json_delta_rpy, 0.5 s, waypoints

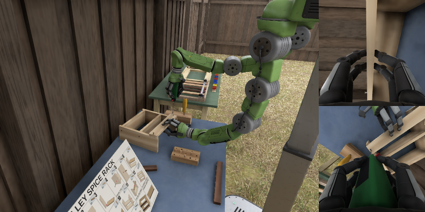R 599 77 262, 5 2 -100, 36 93 4, 17, tips 20 -16 144, 18 18 145, -18 18 145, -18 -18 145. L 561 203 104, 98 22 0, 0 0 -100, 8, tips 18 9 145, 18 -15 146, -18 -15 146, -18 9 145. Base. Camera -154 1097 790, 59 -68 -43, -75 -66 3

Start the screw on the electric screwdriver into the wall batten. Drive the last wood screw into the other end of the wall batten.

{"right": {"position": {"x": -2.2, "y": -2.8, "z": -15.4}, "rotation": {"roll": -0.5, "pitch": 0.7, "yaw": -0.2}, "grip": 0.02, "thumb": {"thumb_x": -1.1, "thumb_y": 28.1, "thumb_z": -15.2}, "index": {"index_x": 0.0, "index_y": -41.0, "index_z": -25.0}, "middle": {"middle_x": 0.0, "middle_y": -42.0, "middle_z": -26.0}, "ring": {"ring_x": 0.0, "ring_y": 40.9, "ring_z": -24.9}}, "left": {"position": {"x": -1.5, "y": 0.4, "z": -6.4}, "rotation": {"roll": -0.3, "pitch": 0.9, "yaw": -0.1}, "grip": 0.00, "thumb": {"thumb_x": 0.0, "thumb_y": -29.9, "thumb_z": -20.2}, "index": {"index_x": 0.0, "index_y": 47.0, "index_z": -33.4}, "middle": {"middle_x": 0.0, "middle_y": 46.3, "middle_z": -32.1}, "ring": {"ring_x": 0.0, "ring_y": -39.7, "ring_z": -31.0}}, "base": {"forward": 0.0, "left": -0.3, "turn_left": 0.0}}
